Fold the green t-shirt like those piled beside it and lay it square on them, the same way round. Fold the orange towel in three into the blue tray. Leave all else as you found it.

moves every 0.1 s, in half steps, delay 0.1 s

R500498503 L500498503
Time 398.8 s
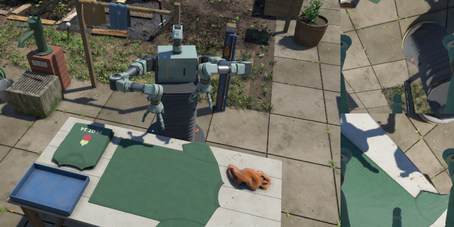C543 R482843606500600500600500504142t500418647i571541647m429541647e421794639 L555820626500600500400500496142t500582647i571459647m429459647e618777655

B503501495
B510505481
R500498500 B520509463
B529513447
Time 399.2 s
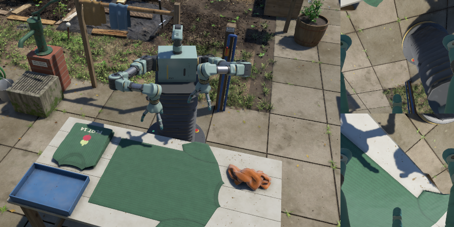C543 R479843605500600500600500501142t500418647i571541647m429541647e420794640 L553819623500600500400500499142t500582647i571459647m429459647e617777651

B535515437
B538515433
B536514436
B530513445
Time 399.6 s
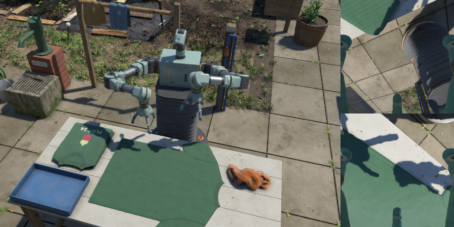C543 R463844598500600501599500483142t500418647i571541647m429541647e412794644 L539820602500600500401500517142t500582647i571459647m429459647e607777622

B522510459
B512505477
hold
hold
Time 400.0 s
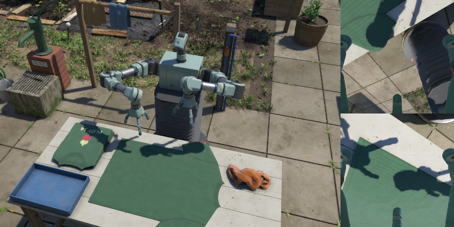C543 R453843596500600500596500473142t500418647i571541647m429541647e406794648 L529820593500600500404500527142t500582647i571459647m429459647e598776601

hold
hold
hold
hold
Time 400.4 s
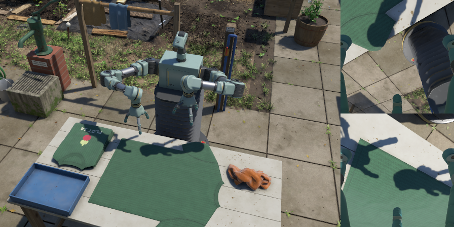C543 R453843597500600500596500473142t500418647i571541647m429541647e406794648 L529820594500600500404500527142t500582647i571459647m429459647e597777602

hold
hold
hold
hold
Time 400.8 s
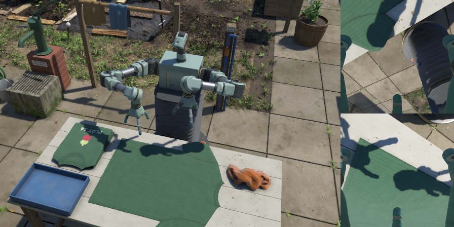C543 R454843597500600500596500473142t500418647i571541647m429541647e406794648 L529820594500600500404500527142t500582647i571459647m429459647e597777602

hold
R500498500500498500500t500505500i496498500m504498500 L501500502t500495500i495503500m505503500
R498498501500496500500t500512500i490494500m510494500 L504500502t500488500i489506500m511506500
R497498502500494500500t500511500i490494500m510494500 L507502503500498500500t500488500i490506500m510506500
R496500501500490500500t500509499i491495499m509495499 L511504502t500491500i491505500m509505500
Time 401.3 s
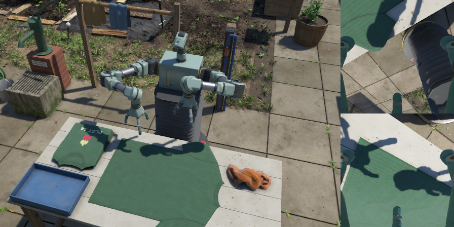C543 R453843597500600500597500474131t500427647i563537647m437537647e406794648 L530820594500600500404500527130t500573647i563464647m437464647e598777602

R492500499500486500500t500506500i491495500m509495500 L513510501500496500500t500494500i490506500m510506500
R490500497500482500500t500505500i490494500m510494500 L516512501500496500500t500495500i490506500m510506500
R488502496500480500500t500506500i490494500m510494500 L519516499500496500500t500495500i491505500m509505500
R488502496500476500500t500507500i490494500m510494500 L522516499500494500500t500493500i490506500m510506500
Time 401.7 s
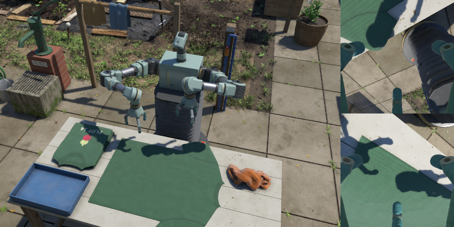C543 R452844596500600501598500482107t500435647i552530647m448530647e405793648 L532822593500600500403500525106t500564647i551470647m449470647e600778602

R485504496500472500500t500508500i490494500m510494500 L524520500500494500500t500492500i490506500m510506500
R484504494498470501500t500508500i490494500m510494500 L526522499500492500500t500492500i490506500m510506500
R481506494498468501500t500508500i490494500m510494500 L529524499500492500500t500492500i490506500m510506500
R481506494500466500500t500508500i489494500m511494500 L529526499500492500500t500491500i490506500m511506500
